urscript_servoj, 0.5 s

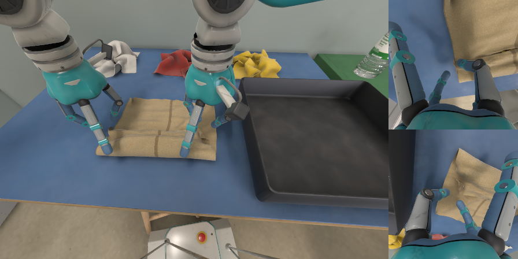R joints 64 29 -80 105 67 -83 34, 356 -69 42, -1 0 -100, 58 82 -1, 22, tips 0 -18 123, 96 0 109, 0 18 123, -96 0 108. L joints 67 43 -85 106 -108 74 8, 393 151 40, -1 0 -100, 32 -95 0, 22, tips 0 18 123, 96 0 109, 0 -18 123, -91 0 113. Torso joints 491. Base. Head -9 52. Camera 151 -11 278, 61 -9 -79, -15 -99 0
servoj([1.1239, 0.5056, -1.3930, 1.8250, 1.1622, -1.4515, 0.5898]) # right
rq_move(210) # right
set_thumb([0.000, -0.018, 0.123]) # right
set_index([0.096, 0.000, 0.109]) # right
set_middle([0.000, 0.018, 0.123]) # right
set_ring([-0.096, 0.000, 0.108]) # right
servoj([1.1719, 0.7428, -1.4772, 1.8417, -1.8881, 1.2923, 0.1313]) # left
rq_move(210) # left
set_thumb([0.000, 0.018, 0.123]) # left
set_index([0.096, 0.000, 0.109]) # left
set_middle([0.000, -0.018, 0.123]) # left
set_ring([-0.091, 0.000, 0.113]) # left
set_torso([0.491])
set_base([0.000, 0.000, 0.0000])
set_head([-0.1503, 0.9021])

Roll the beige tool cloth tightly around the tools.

servoj([1.1570, 0.5520, -1.3530, 1.8994, 1.2129, -1.4958, 0.6094]) # right
servoj([1.2178, 0.8052, -1.4646, 1.8953, -1.8309, 1.3096, 0.1216]) # left
rq_move(209) # left
set_thumb([0.000, 0.019, 0.123]) # left
set_ring([-0.095, 0.000, 0.109]) # left
